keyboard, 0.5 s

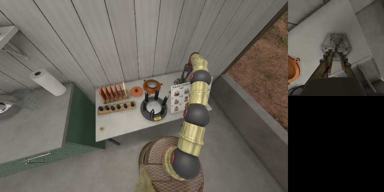R 455 818 762, -1 100 0, 97 1 -23, 25. Base. Camera 923, 0 84 54, 100 0 0

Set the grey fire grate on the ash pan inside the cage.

> a2 r50 s1 q1 x12
